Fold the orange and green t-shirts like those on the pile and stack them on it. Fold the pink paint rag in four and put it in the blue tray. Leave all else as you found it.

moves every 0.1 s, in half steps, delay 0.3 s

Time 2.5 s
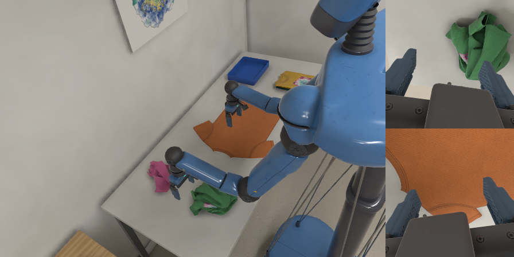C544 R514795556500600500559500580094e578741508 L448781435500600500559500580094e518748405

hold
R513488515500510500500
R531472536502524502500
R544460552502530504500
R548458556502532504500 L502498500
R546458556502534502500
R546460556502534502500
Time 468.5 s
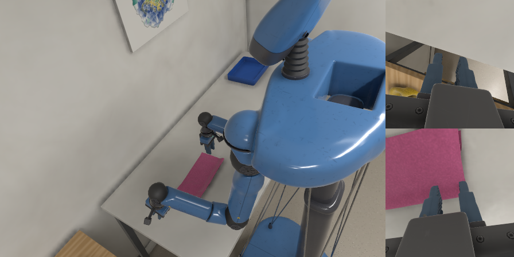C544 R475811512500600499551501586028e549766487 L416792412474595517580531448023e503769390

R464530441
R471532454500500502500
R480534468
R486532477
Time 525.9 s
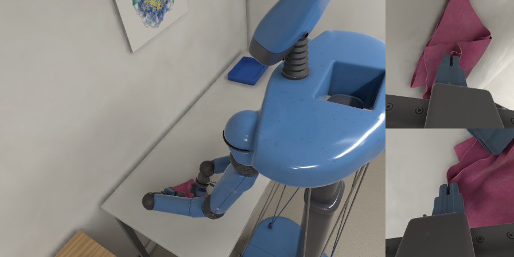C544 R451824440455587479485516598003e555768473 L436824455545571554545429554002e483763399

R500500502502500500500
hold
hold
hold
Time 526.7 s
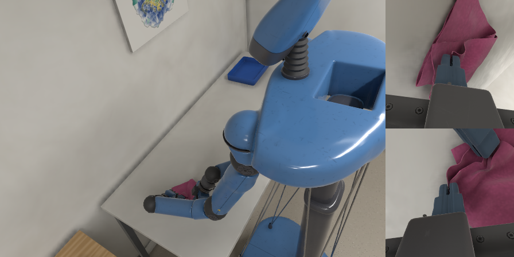C544 R451823440449585489488505599003e557768472 L436825454545571555544429555002e484764398

hold
hold
L504494502500500500534
L508488507
L509486509
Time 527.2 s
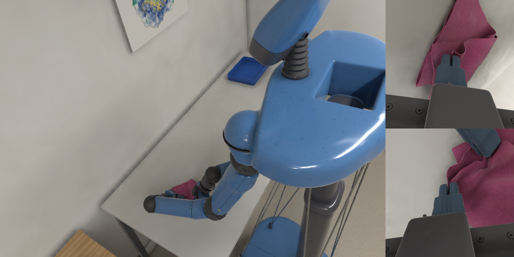C544 R451823439449585489488505599003e557768472 L436825454545571555544429555002e484764398

L508488507
L498492496
L487496483
L482498479
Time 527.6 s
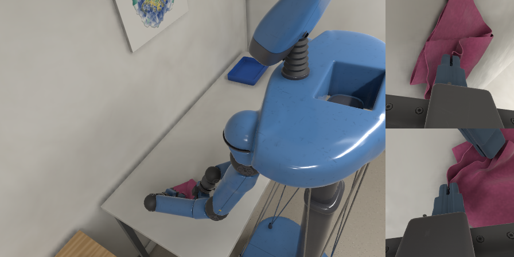C544 R451823439449585489488505599003e557768472 L438823455545571555544429555012e486764398

L483498481
L493498487
L498498496
hold
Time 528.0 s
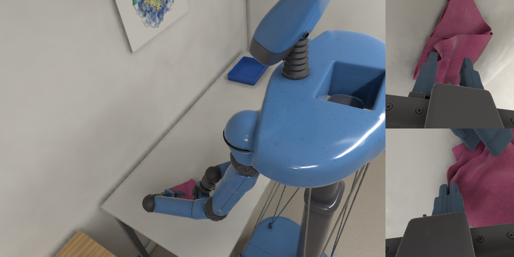C544 R451823439449585489488505599003e557768472 L435822452545571555544429555036e483764398

hold
L496494500494512506500
L492488499489524511500
L490486501489528515500
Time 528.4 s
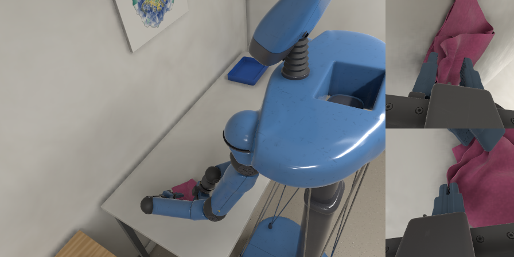C544 R451823439449585489488505599003e557768472 L434822451545571555544429555036e483764397

L492488499487526515500
L492486499487526513500
L490486499487528515500
L492492503487524519500
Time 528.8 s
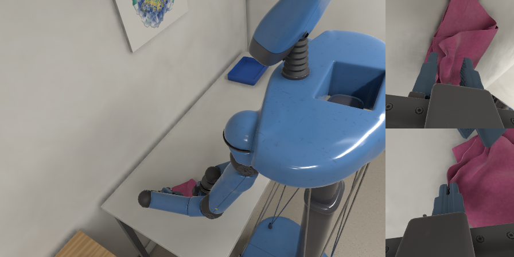C544 R451823439449585489488505599003e557768472 L433820451546578542559438551036e480762401

L495496508488520521500
L497500508488518523500
L497500510488518525500
L497502510488516525500
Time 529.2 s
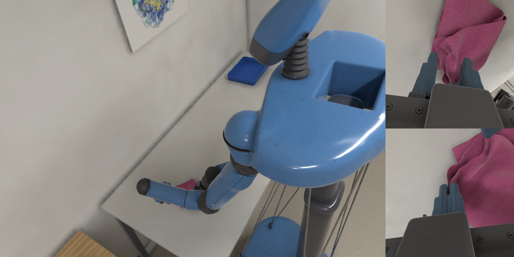C544 R451823439449585489488505599003e557768472 L431818451542587525576451544036e480761405

L497502510490516525500
L495500510490518525500
L495500510488516525500
L498500506493510515500
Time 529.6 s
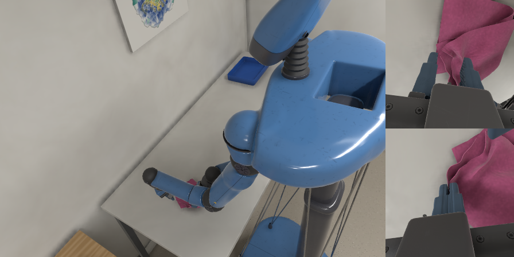C544 R451823439449585489488505599003e557768472 L430818453527596512588471536036e485762407

hold
hold
hold
hold
